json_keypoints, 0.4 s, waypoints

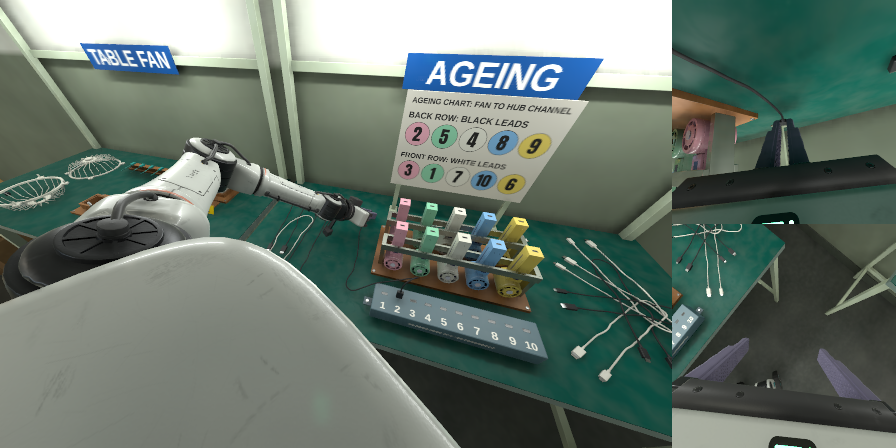R 385 -352 282, 24 -11 -97, -42 -91 0, 128. L 613 493 37, 81 10 -57, -12 99 0, 11. Base. Head 52 42. Camera 121 66 566, 45 59 -67, 79 -61 0
{"right": {"points": [357.2, -339.3, 398.1, 416.6, -285.4, 282.2, 354.2, -419.6, 282.3]}, "left": {"points": [515.7, 481.2, 106.2, 611.5, 508.3, 37.3, 615.2, 477.1, 37.3]}, "base": [0.0, 0.0, 0.000], "head": [0.914, 0.734]}

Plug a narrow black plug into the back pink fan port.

{"right": {"points": [356.7, -339.7, 398.1, 416.1, -285.7, 282.2, 353.8, -419.9, 282.3]}, "left": {"points": [500.5, 421.5, 220.5, 575.9, 466.8, 138.2, 584.2, 448.7, 138.3]}}
